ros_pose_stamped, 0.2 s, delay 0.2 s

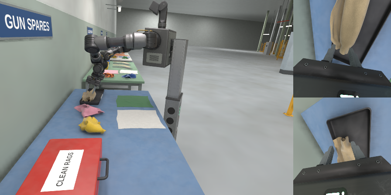R 636 35 895, 32 14 -94, -87 -35 -35, 54. L 562 223 888, 31 12 -94, -87 -35 -33, 42. Base. Camera -291 1475 1351, 26 -91 -32, -95 -30 7
right_pose: {position: {x: 0.6355, y: 0.0349, z: 0.8945}, orientation: {x: -0.817, y: 0.549, z: -0.097, w: 0.149}}
right_gripper: {position: 0.0545}
left_pose: {position: {x: 0.5620, y: 0.2227, z: 0.8882}, orientation: {x: -0.817, y: 0.551, z: -0.095, w: 0.139}}
left_gripper: {position: 0.0416}
base: {forward: 0.0000, left: 0.0000, turn_left: 0.000}

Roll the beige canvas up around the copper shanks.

right_pose: {position: {x: 0.6230, y: -0.0167, z: 0.9068}, orientation: {x: -0.834, y: 0.536, z: -0.058, w: 0.121}}
right_gripper: {position: 0.0481}
left_pose: {position: {x: 0.5899, y: 0.1925, z: 0.8830}, orientation: {x: -0.835, y: 0.541, z: -0.055, w: 0.085}}
left_gripper: {position: 0.0092}
